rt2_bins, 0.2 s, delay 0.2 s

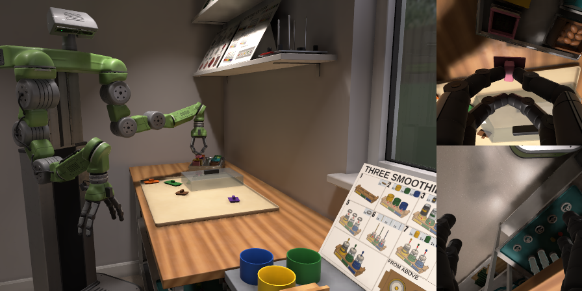R 399 -228 37, 0 0 -100, 0 100 0, 126, tips 18 -74 147, 18 74 147, -18 74 147, -18 -74 147. L 278 631 128, 8 -18 -98, 83 55 -3, 6, tips 18 10 146, 18 -12 146, -18 -6 143, -18 4 143. Base. Camera 1258 -1013 480, -45 88 -16, 89 46 -1

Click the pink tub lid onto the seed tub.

0 128 128 128 128 128 128 0 128 128 128 128 128 128 128 128 128 128 128 128 119 135 128 128 129 114 255 128 128 128 128 128 128 128 128 128 128 128 128 128 128 128
